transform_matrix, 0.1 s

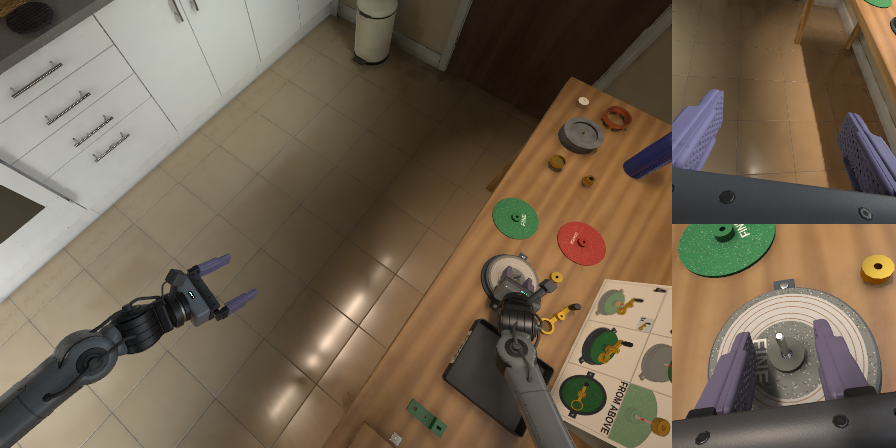R 342 -526 48, 58 -54 -61, -68 -73 0, 48. L 396 192 220, 47 -73 -50, -83 -56 4, 94. Camera 216 -7 930, 37 -5 -93, -12 -99 0
right matrix: 0.450 -0.680 0.579 0.342 -0.418 -0.733 -0.537 -0.526 0.789 0.000 -0.614 0.048; gripper: 0.048
left matrix: 0.309 -0.827 0.469 0.396 -0.396 -0.560 -0.728 0.192 0.865 0.039 -0.501 0.220; gripper: 0.094

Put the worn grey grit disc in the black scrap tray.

right matrix: 0.451 -0.680 0.578 0.342 -0.419 -0.733 -0.536 -0.527 0.788 -0.001 -0.615 0.048; gripper: 0.008
left matrix: 0.309 -0.828 0.468 0.395 -0.396 -0.560 -0.728 0.192 0.865 0.039 -0.501 0.220
